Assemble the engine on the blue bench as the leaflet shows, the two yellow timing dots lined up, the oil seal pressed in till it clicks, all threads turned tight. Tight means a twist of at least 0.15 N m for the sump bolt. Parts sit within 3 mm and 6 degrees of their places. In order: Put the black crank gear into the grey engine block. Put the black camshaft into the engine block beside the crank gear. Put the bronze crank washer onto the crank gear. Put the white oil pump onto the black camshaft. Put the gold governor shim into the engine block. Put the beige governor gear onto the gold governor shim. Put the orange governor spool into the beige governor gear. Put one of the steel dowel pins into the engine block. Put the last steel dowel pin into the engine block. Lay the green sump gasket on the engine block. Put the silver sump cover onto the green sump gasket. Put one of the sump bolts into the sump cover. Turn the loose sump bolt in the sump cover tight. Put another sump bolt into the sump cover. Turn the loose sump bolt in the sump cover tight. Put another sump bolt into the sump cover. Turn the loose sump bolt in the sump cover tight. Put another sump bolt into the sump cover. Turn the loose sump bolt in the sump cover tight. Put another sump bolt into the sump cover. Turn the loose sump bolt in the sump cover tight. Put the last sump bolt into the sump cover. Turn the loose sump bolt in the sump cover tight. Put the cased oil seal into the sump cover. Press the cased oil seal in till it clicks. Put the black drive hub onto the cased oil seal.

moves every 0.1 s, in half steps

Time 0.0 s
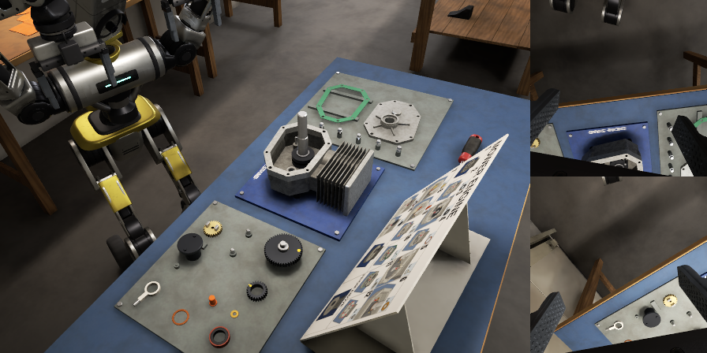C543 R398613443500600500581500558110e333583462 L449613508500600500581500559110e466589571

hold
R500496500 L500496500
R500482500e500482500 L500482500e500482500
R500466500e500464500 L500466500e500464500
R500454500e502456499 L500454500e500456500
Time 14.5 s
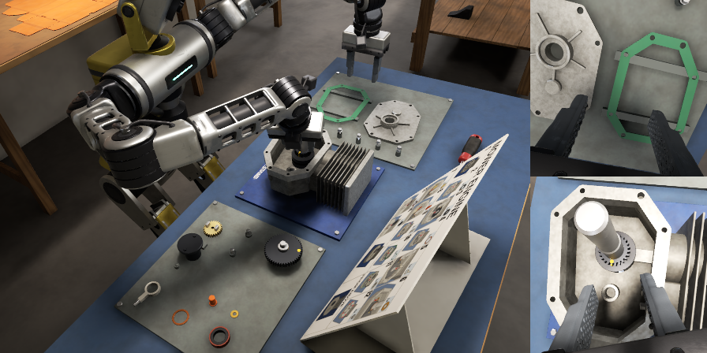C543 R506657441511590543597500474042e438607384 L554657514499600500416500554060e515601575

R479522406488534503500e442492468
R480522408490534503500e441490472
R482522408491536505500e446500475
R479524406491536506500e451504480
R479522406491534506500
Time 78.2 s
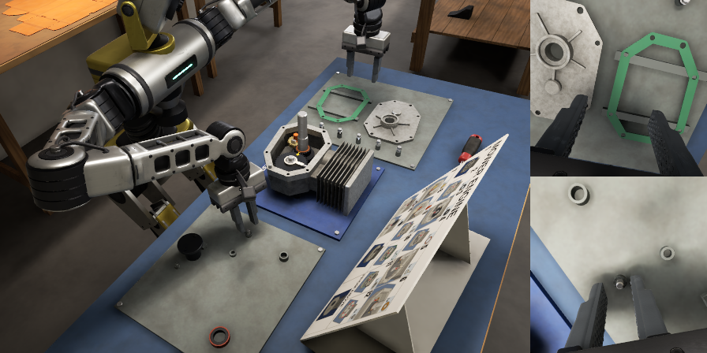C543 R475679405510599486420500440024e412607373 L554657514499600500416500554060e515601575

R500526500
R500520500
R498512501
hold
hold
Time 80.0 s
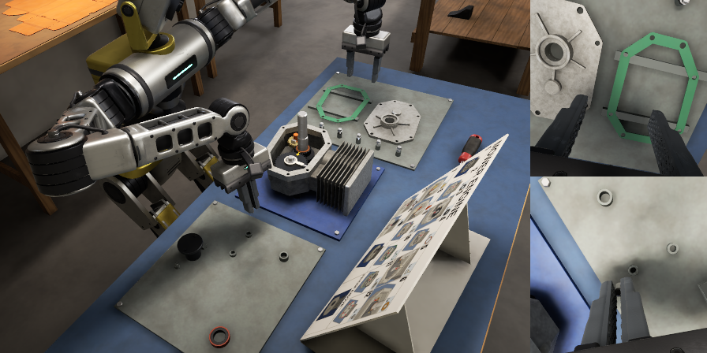C543 R480665409511598486424500435006e414601376 L553657514500600500416500554060e515601575

R562438554500474500500e561464533
R573454563500470500500
R578466568500466500500
R579476570502464499500
R579482572502464499500
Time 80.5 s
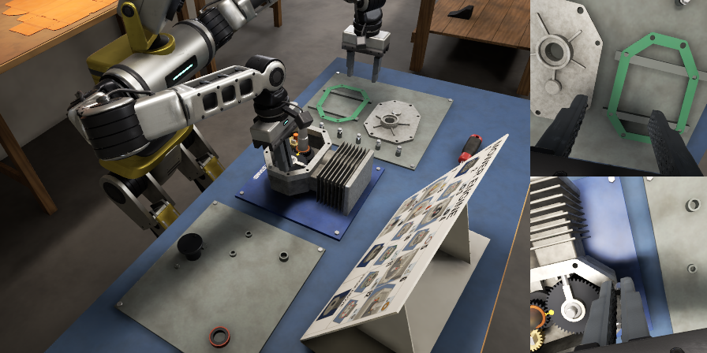C543 R500655427514599490447499415006e434595387 L554657514500600500416500554060e515601575

R578484574500466500500
R573484578499466498500
R566484584501464498500
R555484589501466498500e554498564
R545486591499468498500e550496570
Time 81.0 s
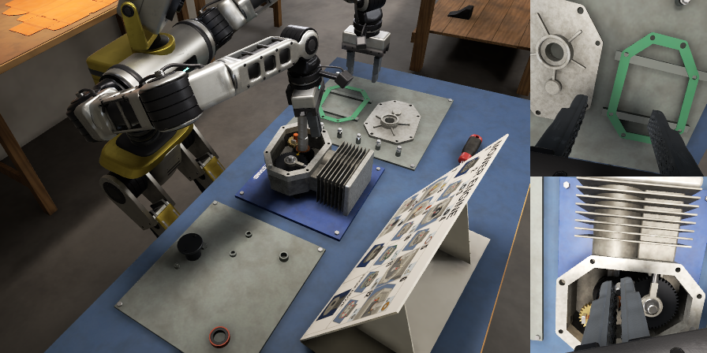C543 R518650450517599496477499403006e453595403 L554657514500600500416500554060e515601575

R536498588499470498500e544504563
R528518575500474500500
R520532553502482499500
R510538528502490499500
R503532510
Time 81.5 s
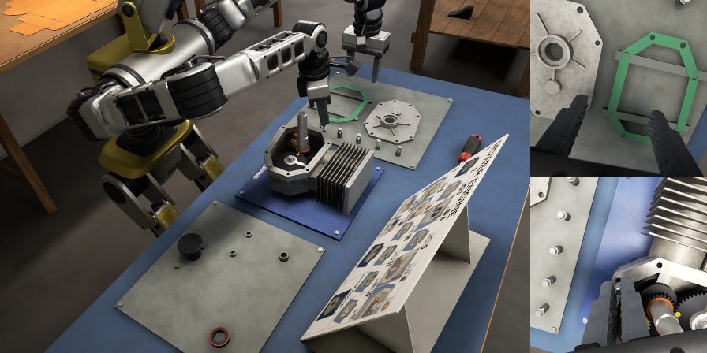C543 R523657465517599499495500400006e462598416 L554657514500600500416500554060e515601575

R501516502
hold
R500500500
hold
R500504500
R500512500498500501500
R500516500
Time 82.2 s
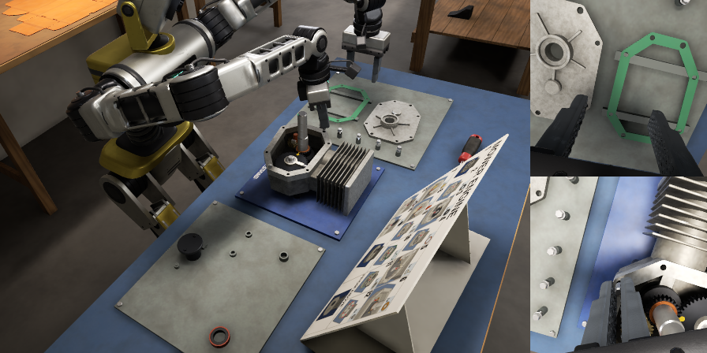C543 R523659465517599498495499400006e462600416 L554657514500600500416500554060e515601575

R500514500
R499512498
R500514500
R500510500
R500504500
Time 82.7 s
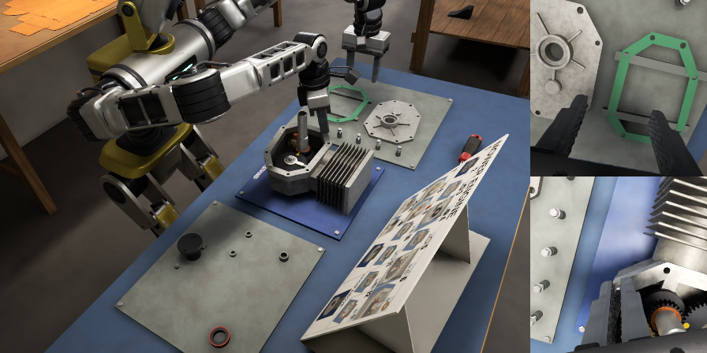C543 R523662465517599498495499400006e463601416 L554657514500600500416500554060e515601575

hold
hold
R500502500500500500510 L500502500500500500465
L498506501e503512503
L496530501e506526507
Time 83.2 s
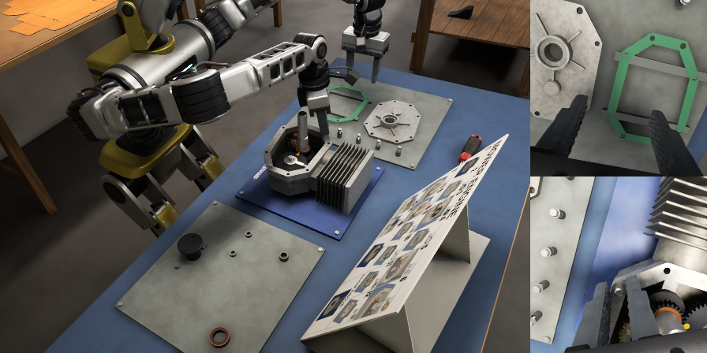C543 R523662465517599498495499400016e463601415 L553658514500600500416500554060e515602575

R500496500 L496556501
R500480500 L496572501
R500460500 L496574501
R499434498500502500500 L498560501
R495416495499506504500 L498542499
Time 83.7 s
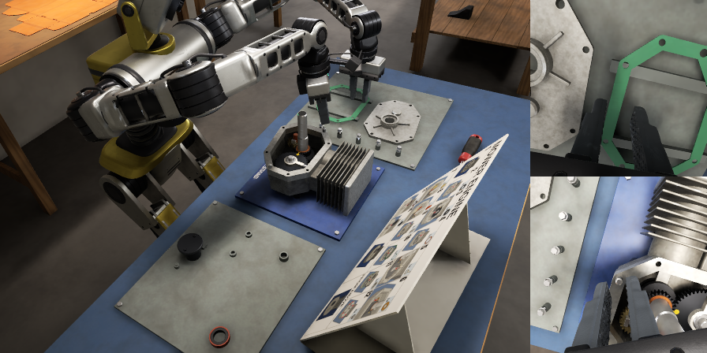C543 R523652465517599498493499400016e462598416 L553676514499600500416499554025e517609576

R479414483502524514500 L498522499
R461426469505544526500 L500506500
R447450458511558534500
R443478457514564538500
R443498455520566536500
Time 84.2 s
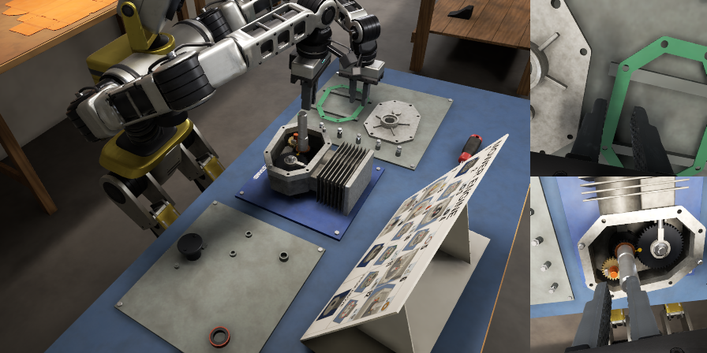C543 R511638456490599506449500414016e458592414 L552677514500600500416500554025e517610576

R443508457524568535500
R444514459529568532500
R447516463532568529500e444526414
R448518462535566524500
R453518463538566517500
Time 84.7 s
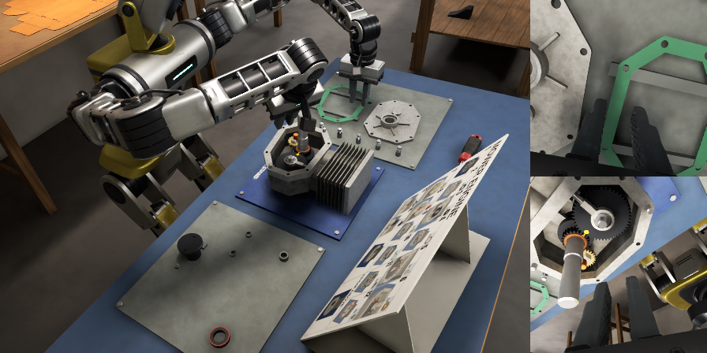C543 R496642445481587545408500461016e444599392 L552677514499600500416500554025e517610576

R457518462539568512500
R459516461539568508500
R460516459542566503500
R463516456543566497500
R465514454541566491500
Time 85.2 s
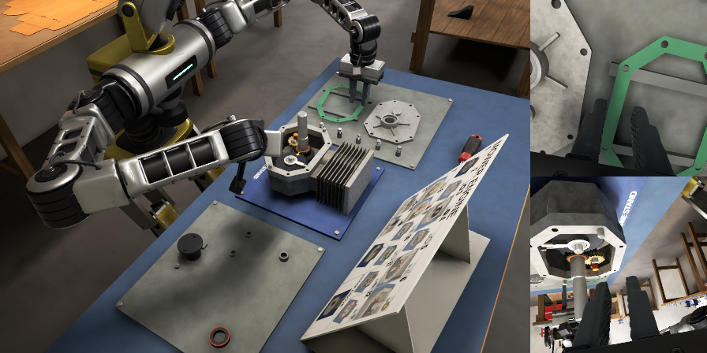C543 R486646434519562576403500524016e411613371 L552677514499600500416500554025e517610576

R465514454538566488500
R469522454533562485500
R474530457526552483500
R482534470517534487500
R492532486509518494500
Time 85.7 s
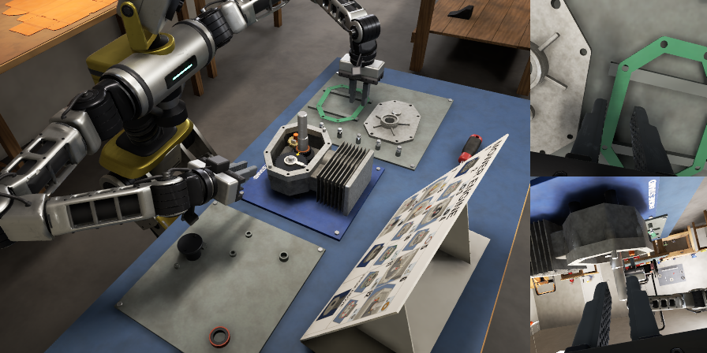C543 R479653424560538570424500565016e376626373 L552677514500600500416500554025e517610576

R498520494
R499508498
hold
hold
L500512500499502498500
L502524499
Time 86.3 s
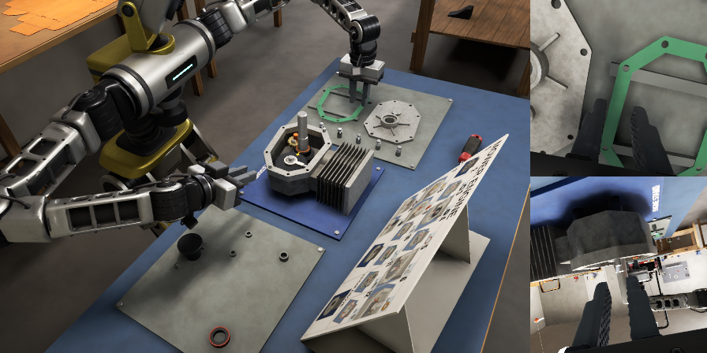C543 R479655423561537570425500566016e374626373 L552678514500600500416500555025e517610576

L502530499e506520498
L502528499
L501522502
L500514500
L500508500
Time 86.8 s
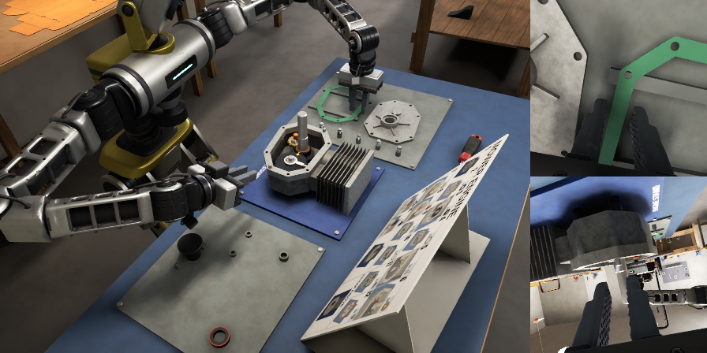C543 R479655423561538570425500566016e374626373 L553685514500600500416500555025e518613576

hold
L500500500
hold
L500500500500500500497
L500500500500500500496
hold
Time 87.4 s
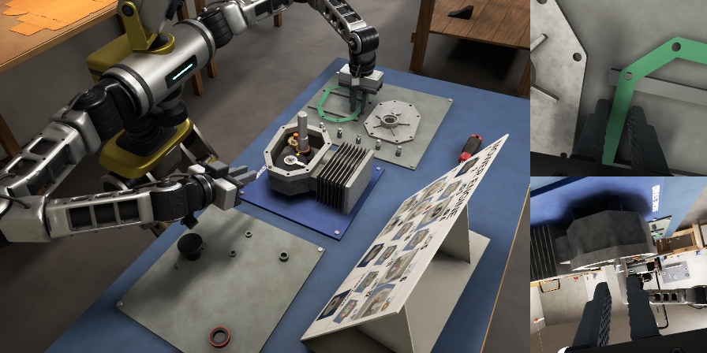C543 R479655423561538570425500566016e374626373 L553685514500600500416500555021e518614576

L500500500500500500497
hold
L500500500500500500497
hold
hold
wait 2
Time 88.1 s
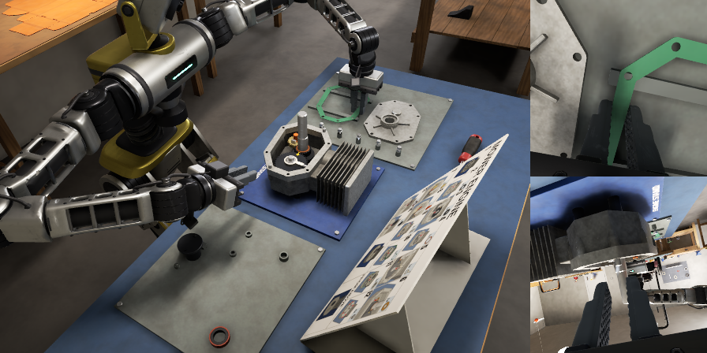C543 R479655423561538570425500566016e374626373 L553685514500600500416500555015e518614576

L500496500
L500480500
L500458500
L500430500
L499410496
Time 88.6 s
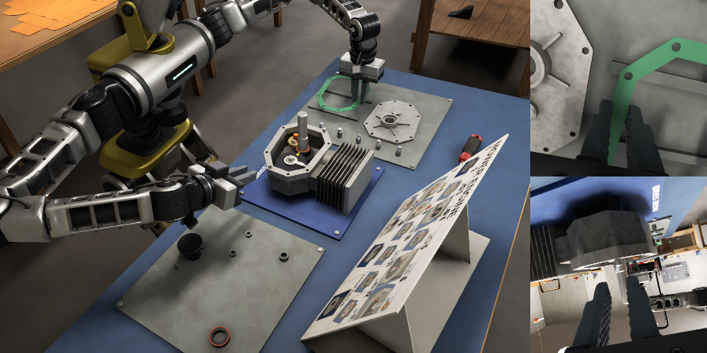C543 R479655423561538570425500566016e374626373 L553674514501600499416501555015e517611577

L494402487
L486402473e499458480
L475412453e503452464
L466426435
L461442423
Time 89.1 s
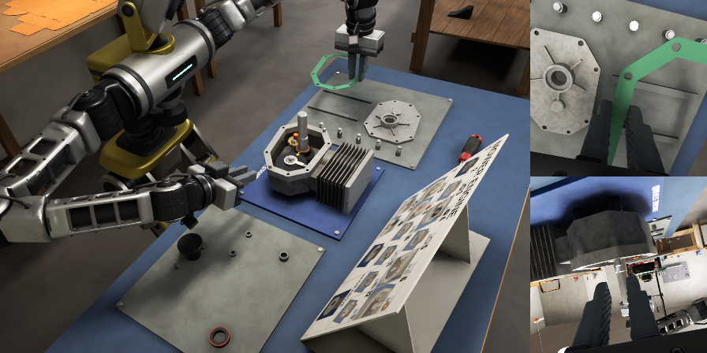C543 R479655423561538570425500566016e374626373 L547650502501600500416501555015e517601570

L459454416
L455462410
L452470407e504464422
L452476407
L452478407
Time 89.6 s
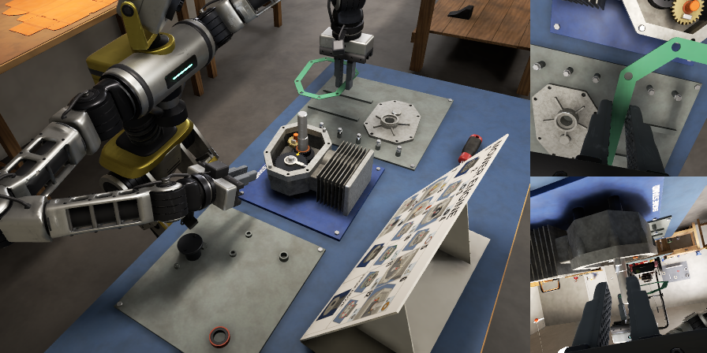C543 R479655423561538570425500566016e374626373 L534641477500600500416500555015e519592550

L452480407
L452480407
L452482407e481480412
L453486409
L456494414
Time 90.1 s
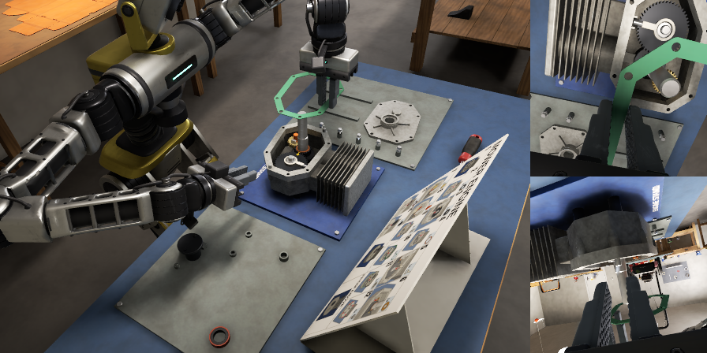C543 R479655423561538570425500566016e374626373 L521636452500600500416500555015e516587526

L460506422
L468524436
L474538451
L486548473
L495552489
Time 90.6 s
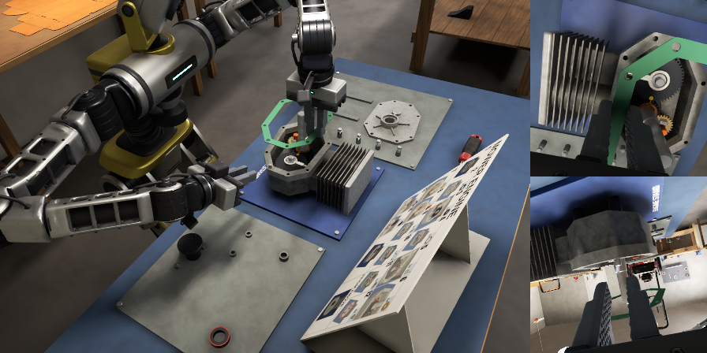C543 R479655423561538570425500566016e374626373 L515645439500600500416500555015e512590511

L499554496
L500552500
L501546502e506512498
L500538500
L499522498
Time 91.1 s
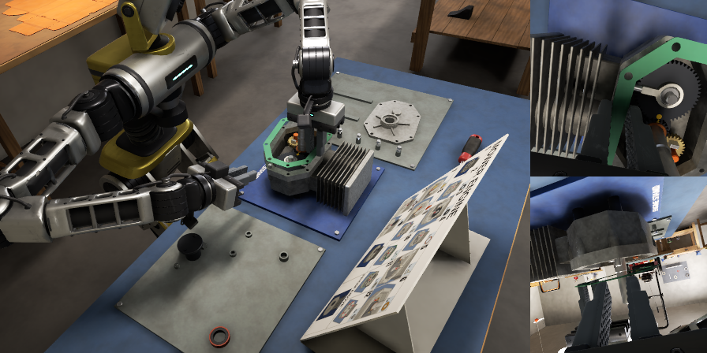C543 R479655423561538570425500566016e374626373 L515658439500600500416500555015e515595511

L500508500
hold
hold
L498508501
L498518501
L499520502
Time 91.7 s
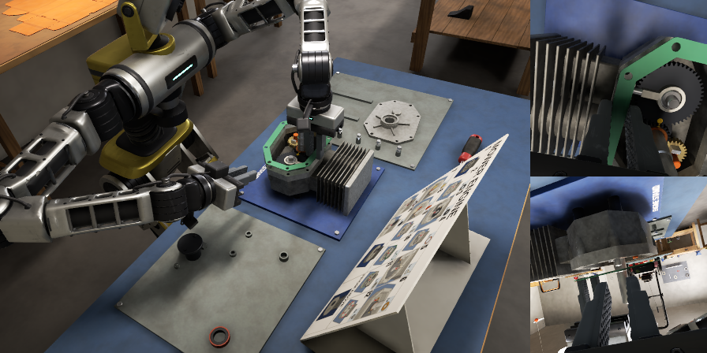C543 R479655423561538570425500566016e374626373 L514660439500600500416500555015e515596511

L501516502
L500512500
L500512500
L500508500
hold
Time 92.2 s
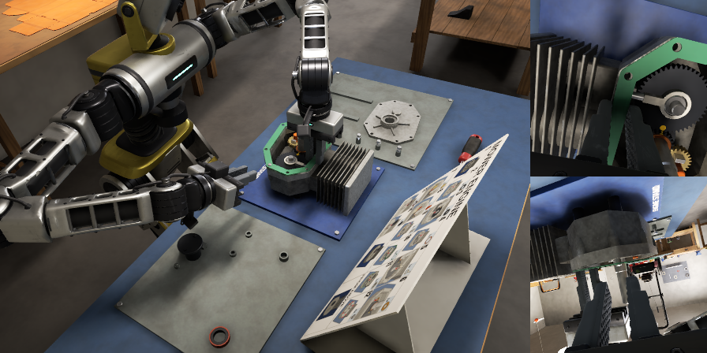C543 R479655423561538570425500566016e374626373 L514663439500600500416500555015e516597510

hold
L500502500501500502540
L500502500501500502540
L500502500500500500540
L511500493497500497517
